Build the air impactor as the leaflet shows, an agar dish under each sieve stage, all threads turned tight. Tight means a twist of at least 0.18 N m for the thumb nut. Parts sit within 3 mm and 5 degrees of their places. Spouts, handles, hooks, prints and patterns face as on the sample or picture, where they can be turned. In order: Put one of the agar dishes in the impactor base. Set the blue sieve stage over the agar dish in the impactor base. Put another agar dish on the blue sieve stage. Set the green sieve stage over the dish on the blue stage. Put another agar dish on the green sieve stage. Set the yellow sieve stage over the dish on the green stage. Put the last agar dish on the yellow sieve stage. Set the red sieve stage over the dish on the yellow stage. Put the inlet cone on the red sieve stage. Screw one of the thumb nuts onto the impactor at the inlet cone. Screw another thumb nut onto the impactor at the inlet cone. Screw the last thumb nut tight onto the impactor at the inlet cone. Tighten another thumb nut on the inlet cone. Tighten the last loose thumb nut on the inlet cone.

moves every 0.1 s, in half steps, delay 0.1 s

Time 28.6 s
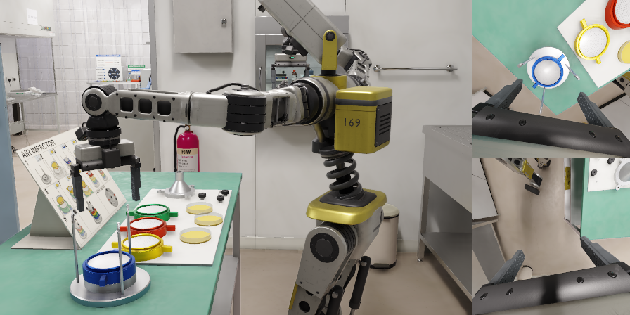C512 R553534702500600500400500494110e617511709 L435576493500600500584500555108e505527480

L555494587500500500500
L557506591
L557510591
L555520590e501506498
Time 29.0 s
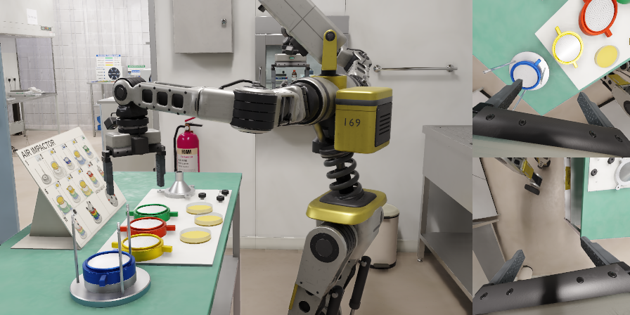C512 R553534702500600500400500494110e617511709 L447574512500600499584501555108e510526478

L555534587501500498497
L550550581
L547562575501500498497
L545568571
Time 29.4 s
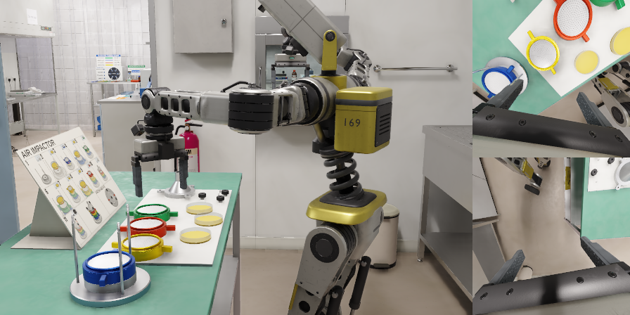C512 R553534702500600500400500494110e617511709 L458583530500600499584500555102e509527479

L545570568
L543570567
L542570566502500501496
L538566560
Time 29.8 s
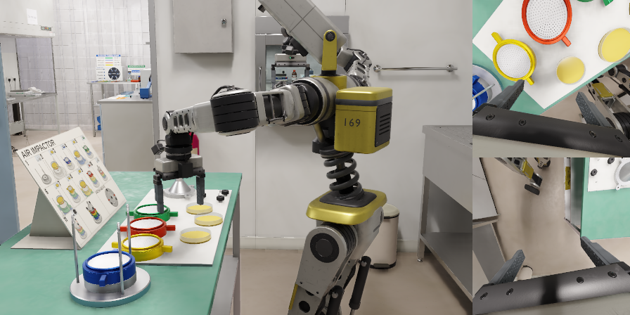C512 R553534702500600500400500494110e617511709 L467598545500600500583500555098e501528482

L533558554500500500500
L523548538
L513536521
L505520509
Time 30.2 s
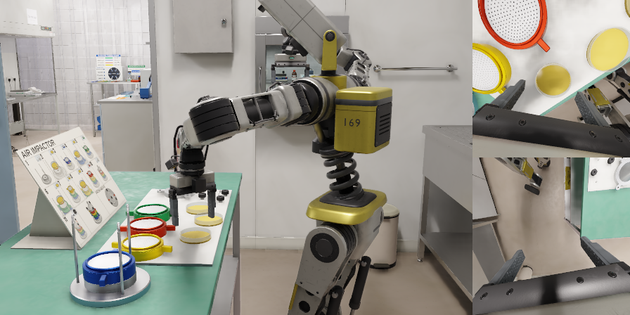C512 R553534702500600500400500494110e617511709 L473610555500600500583500555098e490533488

hold
hold
L500498500
hold
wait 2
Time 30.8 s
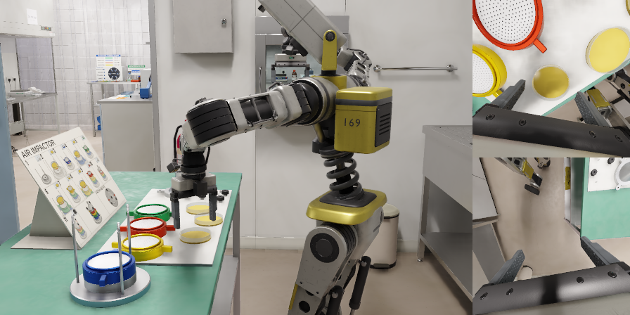C512 R553534702500600500400500494110e617511709 L474611556500600500583500555098e489534489

L500512500
L501526498
L501530498
L501526498
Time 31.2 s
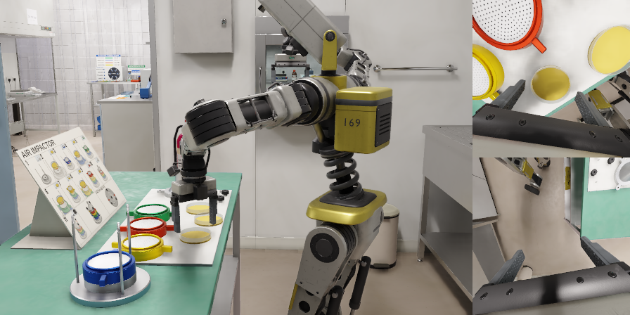C512 R553534702500600500400500494110e617511709 L474616556500600500583500555098e488535490

L500522500
L500520500
L500512500
hold
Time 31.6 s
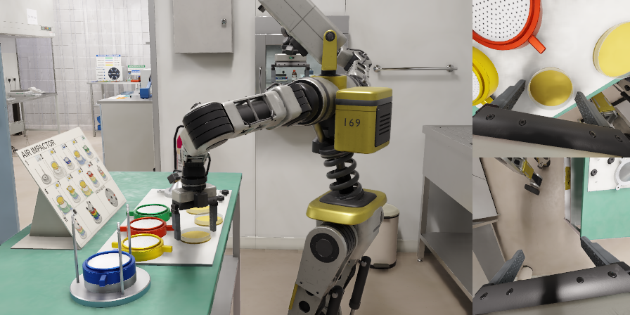C512 R553534702500600500400500494110e617511709 L474619556500600500583500555098e487536491

hold
L500500500500500500485
hold
hold
L500500500500500500497
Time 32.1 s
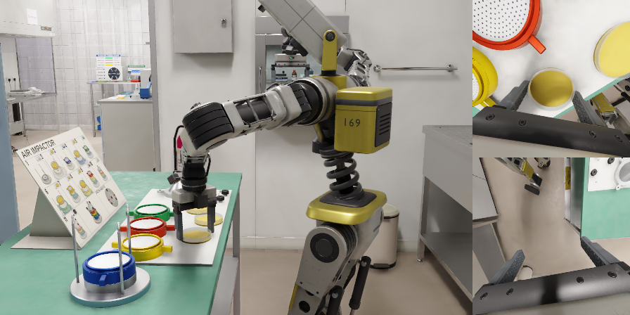C512 R553534702500600500400500494110e617511709 L474620556500600500583500555085e487536491

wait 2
L500478500
L498452499
L494424492
L488410483
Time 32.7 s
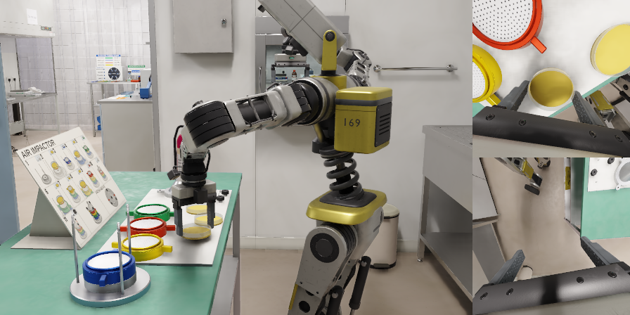C512 R553534702500600500400500494110e617511709 L474613556500600500583500555084e490533489

L475416461
L462428440e556476464
L455434429e558484468
L454436428e551494473
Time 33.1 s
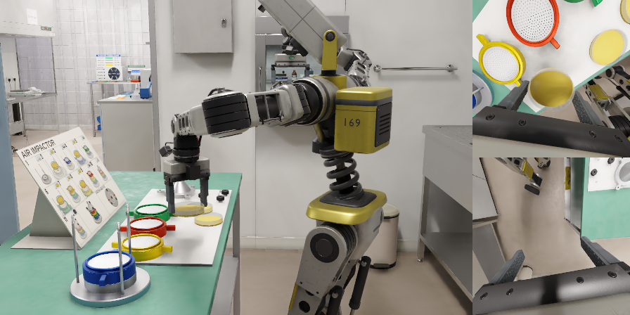C512 R553534702500600500400500494110e617511709 L468595546500600500583500555084e501528482

L454438428e542494480
L454440428
L453444425
L450448422
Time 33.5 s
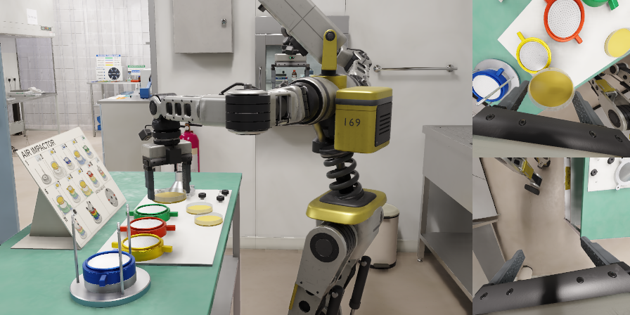C512 R553534702500600500400500494110e617511709 L459583532500600500583500555084e508527479

L448460418
L445472416
L444486411e493506502
L444496411
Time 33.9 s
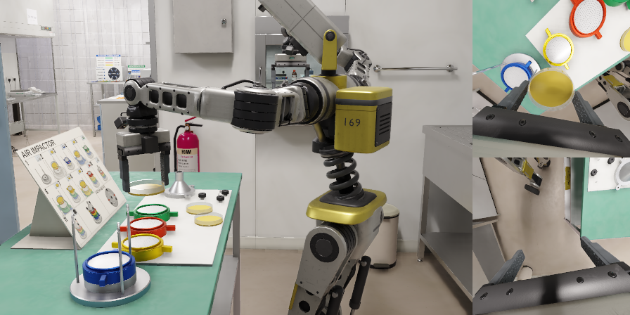C512 R553534702500600500400500494110e617511709 L446574512500600500583500555084e510527478

L445502413
L447504417
L459510437
L472514459
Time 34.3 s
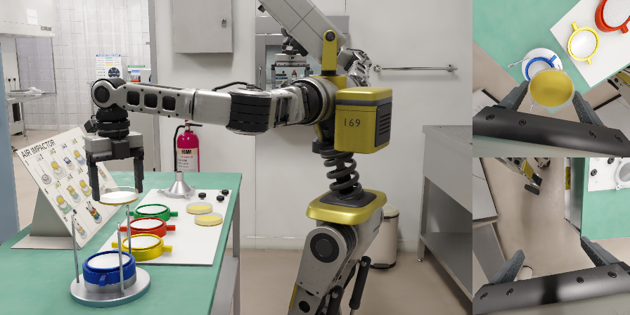C512 R553534702500600500400500494110e617511709 L435574493500600501583499555084e505527480

L485510480
hold
L500500500
hold
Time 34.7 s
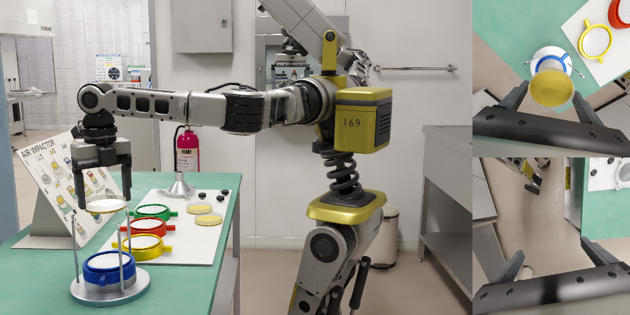C512 R553534702500600500400500494110e617511709 L433576490500600500584500555084e504527480

hold
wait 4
L500520500
L500544500
L498570499
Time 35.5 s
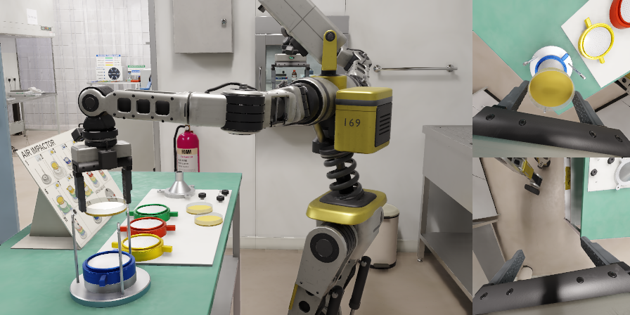C512 R553534702500600500400500494110e617511709 L433579490500600500583500555084e504527480

L500586497
L500590500
L500582500
L500560500
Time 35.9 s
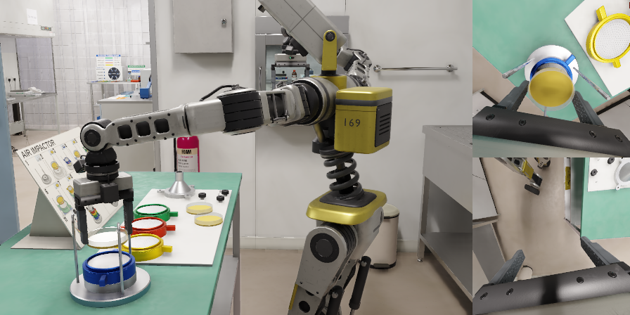C512 R553534702500600500400500494110e617511709 L433597489500600500583500555084e503527481

L498538499
L500526500
L500520500
L500510500
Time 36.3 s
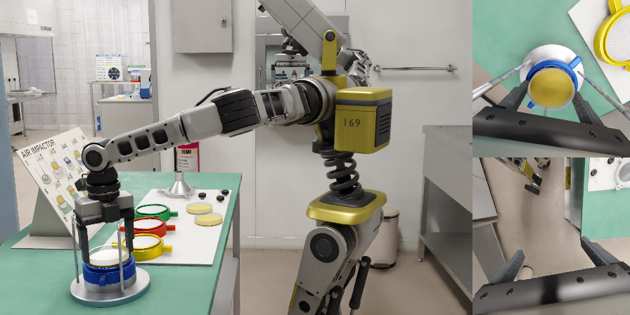C512 R553534702500600500400500494110e617511709 L433606489500600500583500555084e501528482

hold
hold
L500500500500500500512
hold
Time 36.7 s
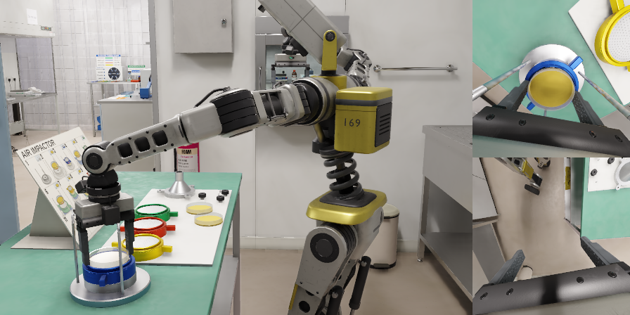C512 R553534702500600500400500494110e617511709 L433606489500600500583500555087e501528482

hold
hold
L500496500
L500476500e511504493
L500450500
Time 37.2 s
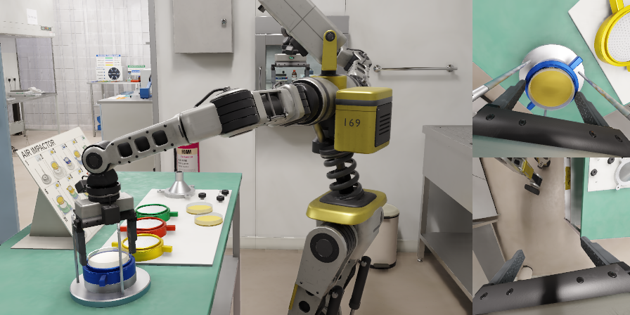C512 R553534702500600500400500494110e617511709 L433604489500600500583500555096e501529482

L500424500
L500404500
L500394503
L501398511500496500500
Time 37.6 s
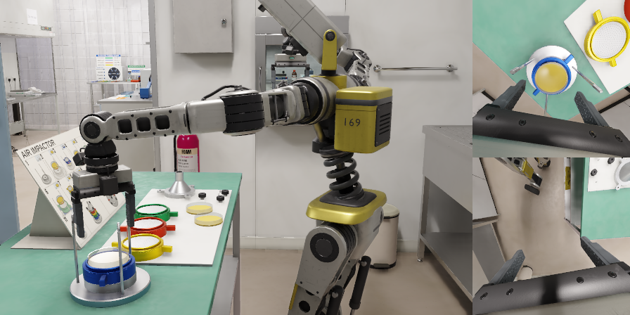C512 R553534702500600500400500494110e617511709 L433588489500600500583500555096e504528480

L501426543500484500500
L503460578500472500500
L505486598501466498500
L507500604501464498500
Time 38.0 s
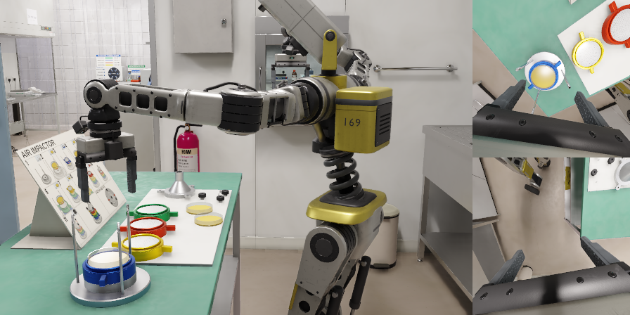C512 R553534702500600500400500494110e617511709 L433574501499600500575501567096e503527481

L506506606500462500500
L506508606500462500500
L505514603500462500500
L507522602500462500503
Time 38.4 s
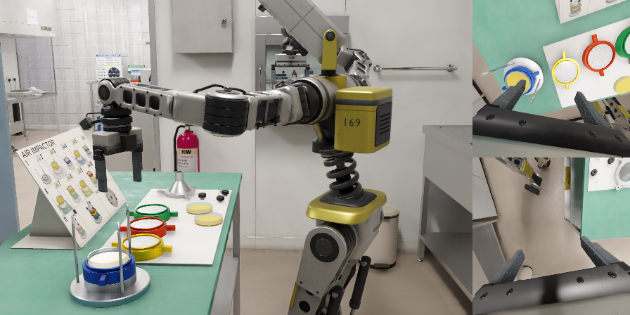C512 R553534702500600500400500494110e617511709 L434576526500600500551500586096e494529486

L506530599500462500500
L506536596500462500500
L506540596500462500500
L506542596500462500504e452516546
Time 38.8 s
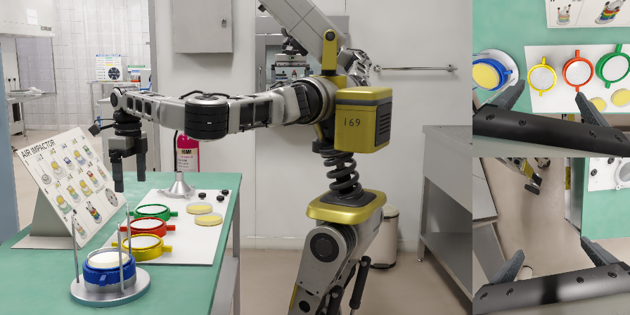C512 R553534702500600500400500494110e617511709 L435582545500600499528501596099e486532492

L504542595502462501500e455512548
L504542595502462501500e454518558
L504542595500462500500e455526564
L506542596500460500504e459524565
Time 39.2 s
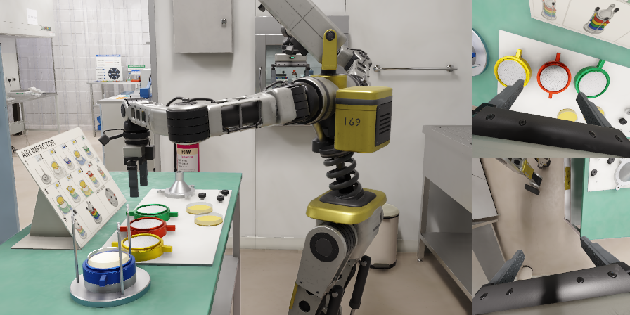C512 R553534702500600500400500494110e617511710 L436591565500600500500500600103e476536503

L506542596502462501500
L506542593502462501500
L505542588500464500500
L504538579500470500500
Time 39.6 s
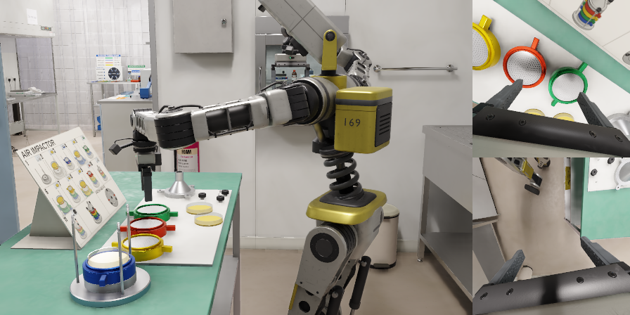C512 R553534702500600500400500494110e617511709 L437600586500600500472500596107e467541518

L504534558500480500500
L502528535502488501500
L502516517502494501500
hold
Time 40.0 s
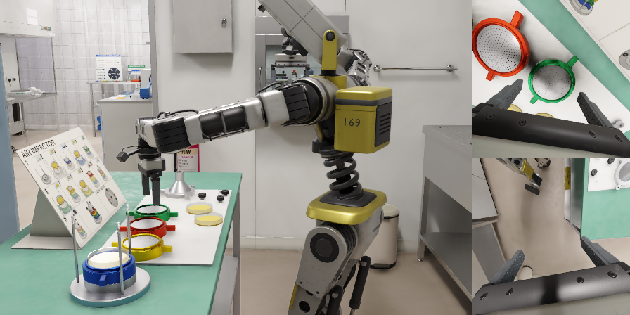C512 R553534702500600500400500494110e617511709 L438607597500600500459500591107e464546530

L500500500
hold
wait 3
L500516500
L498532499
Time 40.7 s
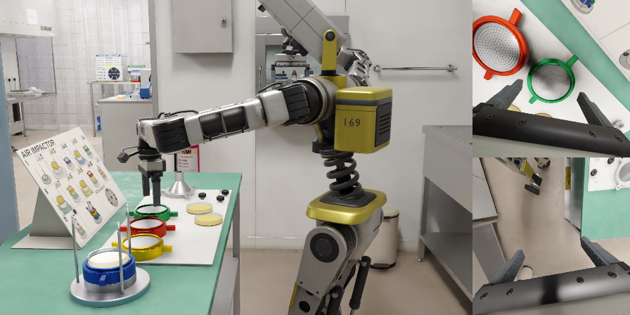C512 R553534702500600500400500494110e617511709 L438608597500600500459500591107e464546530

L500536497
L501530498
L502516501
L500506500
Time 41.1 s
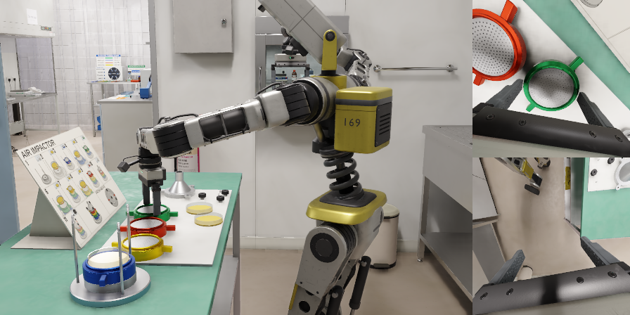C512 R553534702500600500400500494110e617511709 L438615597500600500459500591107e464549531

hold
L498500499500500500479
hold
L500500500
hold
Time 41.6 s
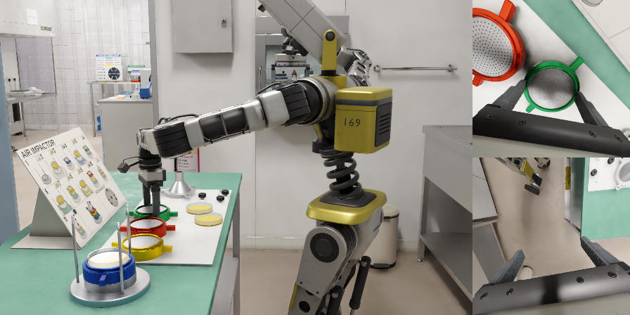C512 R553534702500600500400500494110e617511709 L438615597500600501459500591095e464549530

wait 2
L500476500
L500448497
L499420486500506500500
L500408469500512500500
